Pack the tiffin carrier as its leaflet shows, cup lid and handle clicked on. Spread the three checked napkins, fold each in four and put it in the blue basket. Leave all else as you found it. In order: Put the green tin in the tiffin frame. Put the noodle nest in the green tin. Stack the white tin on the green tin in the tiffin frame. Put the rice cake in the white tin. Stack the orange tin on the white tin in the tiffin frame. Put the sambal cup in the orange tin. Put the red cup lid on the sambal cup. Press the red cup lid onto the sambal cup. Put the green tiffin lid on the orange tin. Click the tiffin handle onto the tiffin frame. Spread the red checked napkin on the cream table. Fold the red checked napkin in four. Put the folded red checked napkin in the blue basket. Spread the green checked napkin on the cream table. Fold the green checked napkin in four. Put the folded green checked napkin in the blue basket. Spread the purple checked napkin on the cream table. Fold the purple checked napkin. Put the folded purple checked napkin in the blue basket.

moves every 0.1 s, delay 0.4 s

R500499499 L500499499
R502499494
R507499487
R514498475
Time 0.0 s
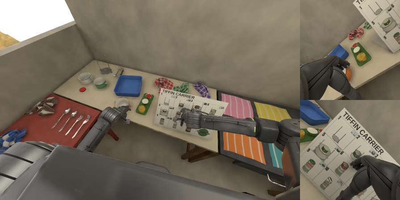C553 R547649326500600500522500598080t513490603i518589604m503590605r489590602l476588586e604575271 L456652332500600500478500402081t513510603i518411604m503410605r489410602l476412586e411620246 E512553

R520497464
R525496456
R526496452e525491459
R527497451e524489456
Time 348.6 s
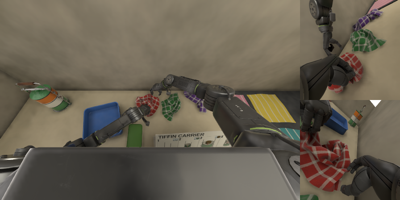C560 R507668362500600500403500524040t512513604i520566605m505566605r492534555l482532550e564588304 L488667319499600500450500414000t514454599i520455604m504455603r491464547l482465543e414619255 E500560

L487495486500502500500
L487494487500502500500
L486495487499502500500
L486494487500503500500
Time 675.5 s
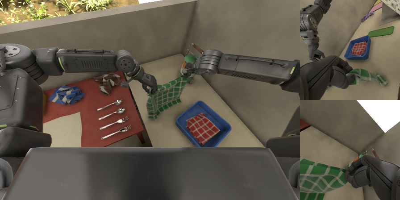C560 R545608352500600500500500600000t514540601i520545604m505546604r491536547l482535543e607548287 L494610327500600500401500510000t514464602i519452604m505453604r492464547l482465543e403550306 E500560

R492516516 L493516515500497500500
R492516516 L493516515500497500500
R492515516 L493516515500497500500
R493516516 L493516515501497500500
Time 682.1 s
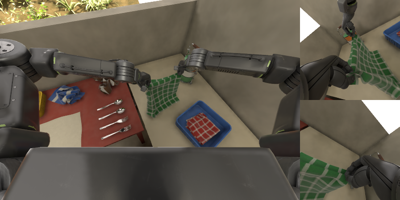C560 R539612361501600501500499600000t514539601i520545604m505546604r491536547l482535543e600550295 L488611336500600500443500418000t513464602i519452604m505452604r492464547l482465543e402547305 E500560

R496514514 L496517512
R496514514 L496516512501499500500
R496514513 L496517512
R496514513 L496517512500498500500
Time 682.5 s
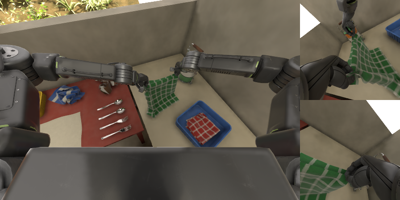C560 R536616364501600501500499600000t514539601i520545604m505546604r491536547l482535543e597552298 L486617339500600499445499417000t513464602i519452604m505452604r492464547l482465543e401550305 E500560

R496513513 L497517512
R496514513 L497516512500498500500
R497514514 L497516513
R497514514e485506509 L497516513
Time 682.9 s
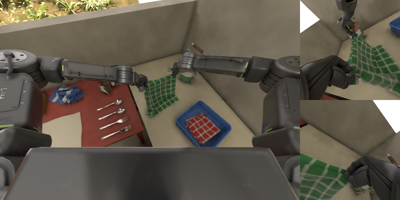C560 R535621369501600501500499600000t514539601i520545604m505546604r491536547l482535543e593555301 L484623344500600500446500416000t513464602i519452604m505452604r492464547l482465543e402554305 E500560

R498514515 L498516514
R499514516 L498515515
R500515516 L499515515
R500515516 L499515516e511506505
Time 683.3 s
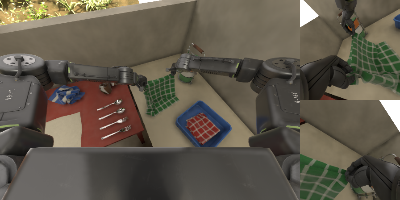C560 R534626374501600501500499600000t514539601i520545604m505546604r491536547l482535543e589558303 L483628348500600499447499415000t513464602i519452604m505452604r492464547l482465543e404557306 E500560

R500515516 L499515516e511505505
R499514516 L499515515e512507505
R499514516 L499515515e512506505
R499514516 L499515515
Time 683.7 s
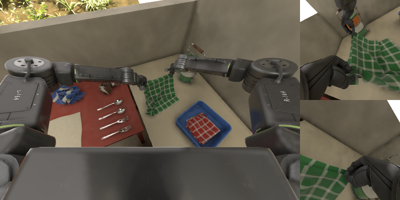C560 R533632379501600501500499600000t514539601i520545604m505546604r491536547l482535543e584560306 L483634354500600499447499415000t513464602i519452604m505452604r492464547l482465543e407560307 E500560

R499513515 L499514515
R500509511 L499510510
L500505505
hold
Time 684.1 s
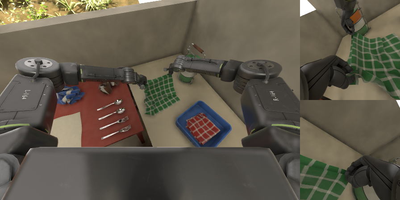C560 R533637385501600501500499600000t514539601i520545604m505546604r491536547l482535543e579563308 L483639359500600499447499415000t513464602i519452604m505452604r492464547l482465543e410561308 E500560

hold
hold
hold
hold
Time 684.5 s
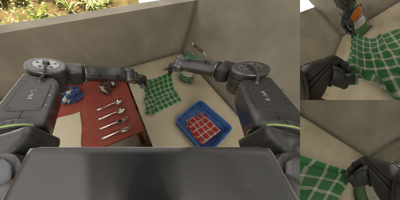C560 R533639388500600501500499600000t514539601i520545604m505546604r491536547l482535543e576565308 L483642362500600499447500415000t513464602i519452604m505452604r492464547l482465543e412562309 E500560

R500498499
Re500502501 L500498498e499503500
Re502505501 Le498505501
Re504508501 Le497508501
Re504510501 Le497508501
Re504511500 L499499499e497509500
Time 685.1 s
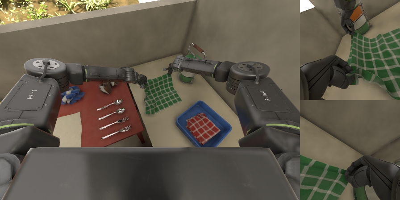C560 R533638388501600501500499600000t514539601i520545604m505546604r491536547l482535543e576565309 L483641362500600499447500415000t513464602i519452604m505452604r492464547l482465543e412562309 E500560

R500499498e503511500 L499499499e497507501
Re502509500 Le498507501
R500500498 L500500499
hold
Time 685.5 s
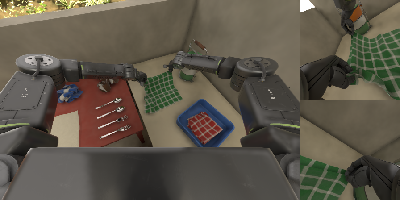C560 R533631388501600501500499600000t514539601i520545604m505546604r491536547l482535543e578561309 L483634362500600500447500415000t513464602i519452604m505452604r492464547l482465543e411558309 E500560

hold
hold
R498503503 L498502503
R497505508 L496504509
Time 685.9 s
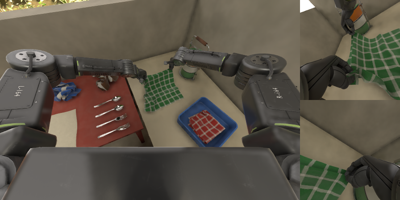C560 R533627388501600501500499600000t514539601i520545604m505546604r491536547l482535543e579558308 L483630362500600499447500415000t513464602i519452604m505452604r492464547l482465543e410555309 E500560

R495508512 L494506513501500501500
R495508513 L494506514
R495508512500500500500 L494506514
R495508512 L494506514
R495509512 L494507513
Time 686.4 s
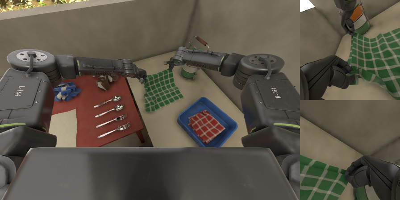C560 R532629391500600501500499600000t514539601i520545604m505546604r491536547l482535543e576560310 L482631365500600500447500415000t513464602i519452604m505452604r492464547l482465543e411556309 E500560

R495510512500500500500 L494508512
R495511511 L495509512
R495511511 L495509511
R495511510 L495509511
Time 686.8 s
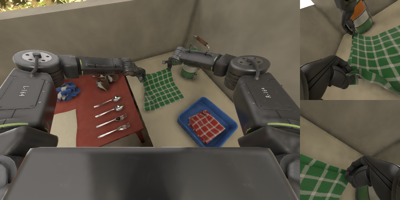C560 R531631395500600501500499600000t514539601i520545604m505546604r491536547l482535543e570563311 L480633369499600500447500415000t513464602i519452604m505452604r492464547l482465543e413557310 E500560

R495511510 L495509511
R496511509 L496510511
R496513509 L496511510
R496512509 L496511509
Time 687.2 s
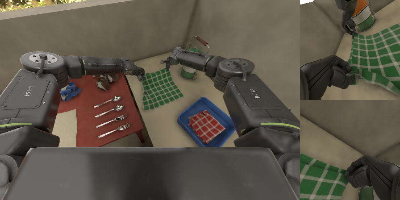C560 R529635399500600500500500600000t514539601i520545604m505546604r491536547l482535543e562566312 L479636374500600500447500415000t513464602i519452604m505452604r492464547l482465543e415559311 E500560

R495511509501500500500 L496511508
R497509503e437515493 L497508506e508506502
Re449510493 Le507502502
hold
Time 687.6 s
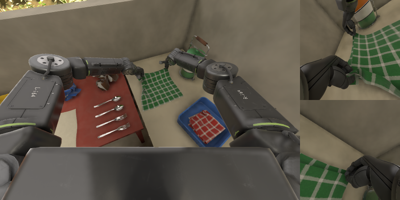C560 R527640403500600500500500600000t514539601i520545604m505546604r491536547l482535543e552571312 L477640378499600500447500415000t513464602i519452604m505452604r492464547l482465543e418562311 E500560

R503500494
hold
hold
hold
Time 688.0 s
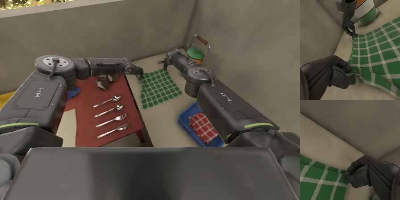C560 R526642405500600501499499600000t514539601i520545604m505546604r491536547l482535543e536574310 L476642380500600500447500415000t513464602i519452604m505453604r492464547l482465543e420562311 E500560

hold
hold
hold
hold
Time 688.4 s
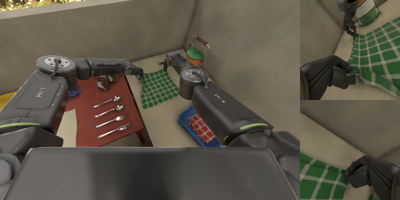C560 R526643405500600501499499600000t514539601i520545604m505546604r491536547l482535543e535575310 L476642380500600500447500415000t513464602i519452604m505453604r492464547l482465543e419562312 E500560

L501499498
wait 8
R501500496e502502502 L500502498
R501507496e503509501 L500508498e501510500
R501515496e503517501 L500516498e501518500
R500519496e502522501 L500520499e501522500
R500517497e502519501 L500518499e501520500
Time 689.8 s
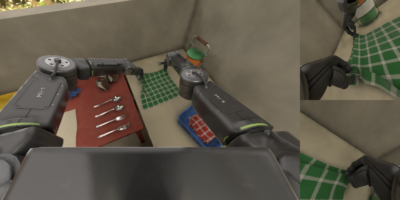C560 R526643405500600501499499600000t514539601i520545604m505546604r491536547l482535543e535575310 L477642380500600500447500415000t513464602i519452604m505453604r492464547l482465543e420562312 E500560

Re501512501
hold
hold
hold
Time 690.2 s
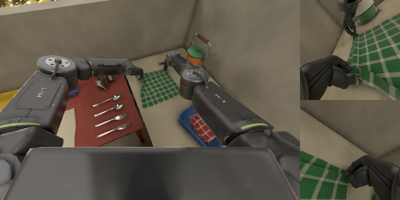C560 R526643405500600501499499600000t514539601i520545604m505546604r491536547l482535543e535576310 L476643380500600500447500415000t513464602i519452604m505453604r492464547l482465543e420563312 E500560

hold
hold
L500500499501505499500
L500501499501509499500
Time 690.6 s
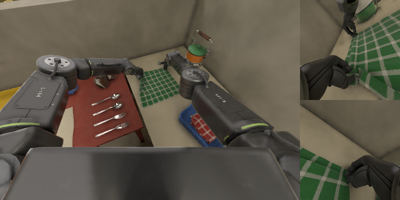C560 R526642405500600501499499600000t514540601i520545604m505546604r491536547l482535543e535574311 L476642380500600500447500415000t513464602i519452604m505453604r492464547l482465543e420562312 E500560

R501499496 L499502500502513498500
L499502500502514498500
L499501500502514498500
L499500500502514498500
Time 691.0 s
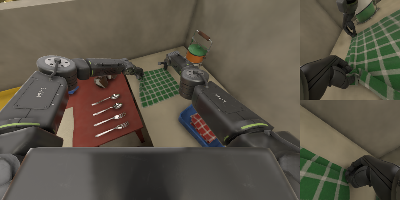C560 R526642405500600501499499600000t514540601i520545604m505546604r491536547l482535543e535574311 L477642380500600501443501418000t513464602i519452604m505453604r492464547l482465543e419563312 E500560

L500500500502514498500
L500501500502514498500
L500501501502514498500
L500501501502514499500i499507498
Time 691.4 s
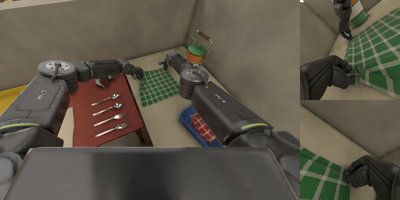C560 R526643405500600501499499600000t514540601i520545604m505546604r491536547l482535543e535575311 L476643381503600503431504428000t514464602i519452604m505453604r492464547l482465543e418567310 E500560

L500501500501510499500
hold
Lt501489496
hold
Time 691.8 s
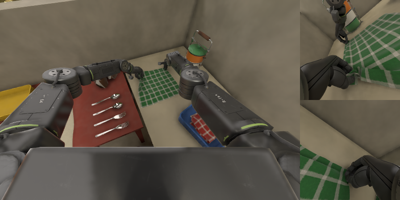C560 R526643405500600501499499600000t514540601i520545604m505546604r491536547l482535543e535575311 L476643382505600504420506440000t514464602i519452604m505453604r492464547l482465543e419573309 E500560

hold
L499501499
L499501500t500496498i500502499m500501499r500501501l500500501
L497500501t499508501i500495500m500494500r500501503l500501503
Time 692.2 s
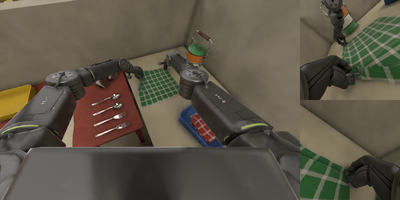C560 R526643405500600501499499600000t514540601i520545604m505546604r491536547l482535543e535575311 L476643382506600504418507444000t514464603i519452605m505453604r492464547l482465543e419574309 E500560

L496500502t499516502i500490501m501489501r500501505l501502506
L495500503t499517502i500490501m501489501r500501504l500501504
L495500503t499517502m500493501
L495501503t499515501r500500502l500500501
Lt498513501l500500501
Lr500500502l500500501
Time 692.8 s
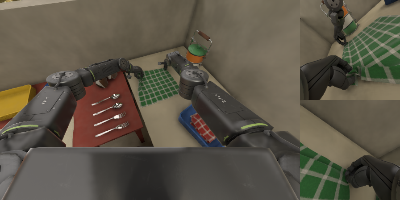C560 R526643405500600501499499600000t514540601i520545604m505546604r491536547l482535543e535575311 L475643383506600504418507444016t513472603i520443605m505444605r492466552l482467548e420575309 E500560

Lt498508501l500500501
L499502499t499498500i500503499m500502499l501500501
Lt500489499i500506499m500505499r500500499l501500499
Lt501482496i499509498m500508497r500500498l501500498
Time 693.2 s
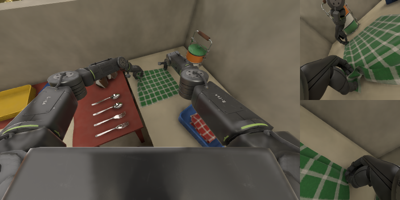C560 R526643405500600501499499600000t514540601i520545604m505546604r491536547l482535543e534575311 L474643384506600504418507444028t513481604i520441606m505441605r492466554l482467549e420575309 E500560

Lt501483496
Lt501492498m500504499r500500498l500500498
Lt500501501i500501500m500501501r500500498l500500498
Lt499505502i501499501m500500501r500500498
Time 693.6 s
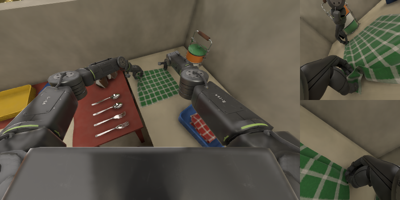C560 R526642405500600501499499600000t514540601i520545604m505546604r491536547l482535543e535575311 L474643384506600503418507444020t513477603i520445605m505444604r492466554l482467549e420575309 E500560

Lt499506502m500499501r500500498l500500498
Lt499505502l500499499
Lt499505502m500499501r499499499
Li500499501r499499500l500500501
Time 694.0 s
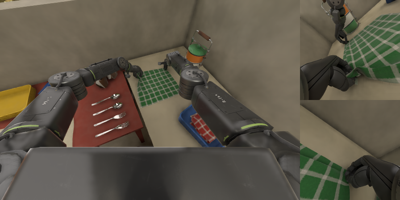C560 R526643405500600501499499600000t514540601i520545604m505546604r491536547l482535543e534575310 L474643384506600504418507444005t514467601i519450604m505449603r492466551l482467546e420575308 E500560

L500500499501500499500t500507502i500496501m500497501r500500501
L500499500502500497500t500511502i500492501m500493501r500500503l501502502
L500499500504500495500t499514502i500490500m500491501r500500503l501502503
L501499500505500494500t499514501m500493500r500500503
L501499501506500493500t499512501m500496500
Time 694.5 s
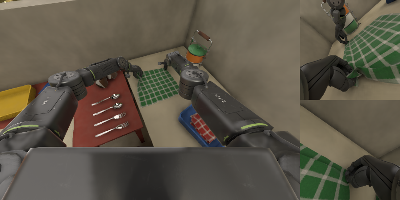C560 R526643405500600501499499600000t514540601i520545604m505546604r491536547l482535543e534575311 L474643384506600504418507444010t513470603i520448605m505447605r491465550l482466546e420575309 E500560

L500499501506500493500t500511501r500500502
L500499502506500492500t499510501l500499501
L499500502505500493500
L497501502504500495500t498507500
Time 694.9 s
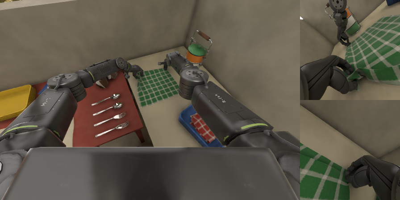C560 R526643405500600501499499600000t514540601i520545604m505546604r491536547l482535543e535575311 L474642385512599509418515444029t513480604i520438605m505438605r492466554l483468549e419577307 E500560

L494502502
L492502502
L491502501t497504500
L491503501
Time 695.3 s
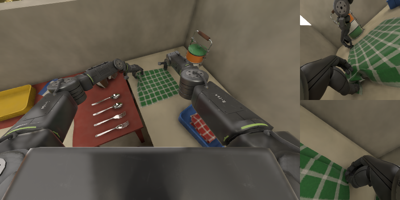C560 R526642405500600501499499600000t514540601i520545604m505546604r491536547l482535543e535575311 L474641387520597514420525446035t514486604i520438605m505438605r492466555l482468549e417580306 E500560

L490503501t497504501
L490502502t497504501
L490502502
L492502501
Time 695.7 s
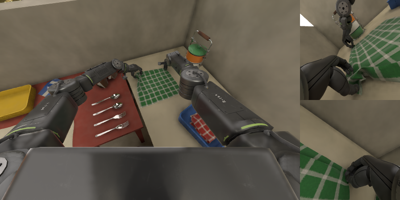C560 R526643405500600501499499600000t514540601i520545604m505546604r491536547l482535543e535575311 L472641388521597515420526446035t513485604i520438605m505438605r492466555l482467550e417581305 E500560

L494502501
L496502500
hold
Lt497507501
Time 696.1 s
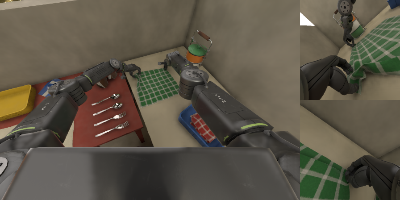C560 R526643405500600501499499600000t514540601i520545604m505546604r491536547l482535543e535575311 L469641389521597515420526446033t513483604i520438605m505438605r492466555l482467550e417581305 E500560

hold
hold
Lt497507500
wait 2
L498502499
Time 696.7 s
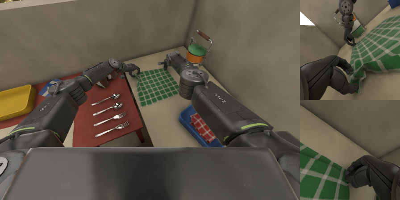C560 R526643405500600501499499600000t514540601i520545604m505546604r491536547l482535543e535575311 L468641389521597515420526446033t512483605i520438605m505438605r492466555l482467550e417582305 E500560

L497502499t498507500
L495501501
L493502502t498507500
L492502503
L491502503
L491502503
L492502503t499505501
L492502503
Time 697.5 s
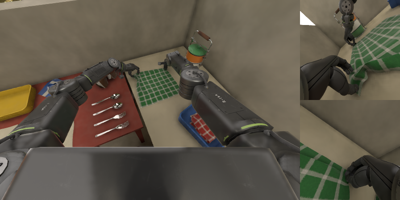C560 R526643405500600501499499600000t514540601i520545604m505546604r491536547l482535543e535575311 L467641390521597515420526446035t512485604i520438605m505438605r492466555l482467550e418582305 E500560

L492502503
L491502504
L491502504t498505500
L492502503
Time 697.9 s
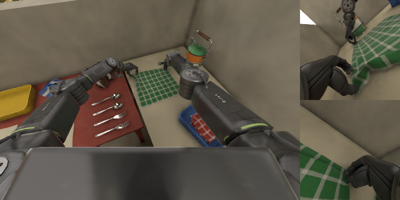C560 R526642405500600501499499600000t514540601i520545604m505546604r491536547l482535543e535575311 L464641391521597515420526446035t513485604i520438605m505438605r492466555l482467550e419582306 E500560

L493502502t497505500
hold
hold
hold
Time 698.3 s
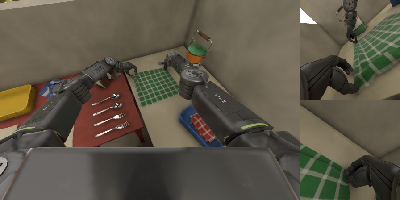C560 R526643405500600501499499600000t514540601i520545604m505546604r491536547l482535543e535575311 L461641393521597515420526446034t513484605i520438605m505438605r492466555l482467550e422581307 E500560

hold
Lt497506500
hold
R501499497499500500500t501508496
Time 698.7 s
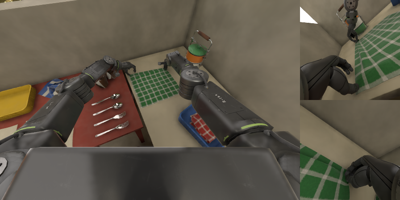C560 R526643405500600501499499600000t514540601i520545604m505546604r491536547l482535543e534575311 L460641394521597515420526446034t513484604i520438605m505438605r492466555l482467550e423581307 E500560

R500499496498500500500t500502499i499498499m500497498r500499502l501499502 L499501498
R500500494497500500500t499492502i500504501m500503500r501498505l500499503e515500503
R500500493497500500500t499484503i501510501m500509501r501497506l501498506e515500503
R501500493497500500500t498486503i501507501m500506501r500499506e515499502
R501500494t499483502i500513501m500509501l500499503 Lt498505501
R501500495t500490500i500513501m500508500r500500503 Lt498504501
Rt500495500i500513501m500508500l500500501 Lt499504501
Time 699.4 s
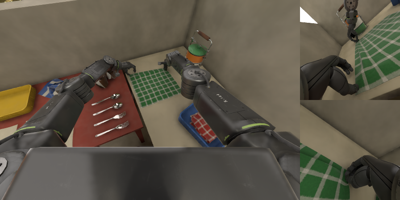C560 R526643405500600499499501600000t514536602i519547604m505548604r492534550l482534545e538574311 L460641394521597515420526446034t512485604i520438605m505438605r492466555l482467550e423581307 E500560

Ri500511501m500506500r500500501
hold
Rt500496500i500511500m500505500 L500502498
Lt500504500
